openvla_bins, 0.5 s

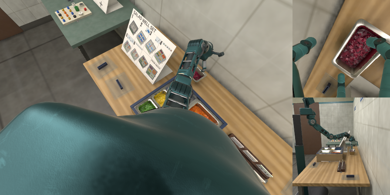R 349 -234 812, 25 22 94, -78 63 6, 113, tips 0 -65 153, 56 32 152, -56 32 152. Base. Camera 782, 0 -41 -91

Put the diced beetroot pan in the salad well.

127 143 160 128 130 127 196 128 128 128 128 128 128 128 128 128 128 128 128
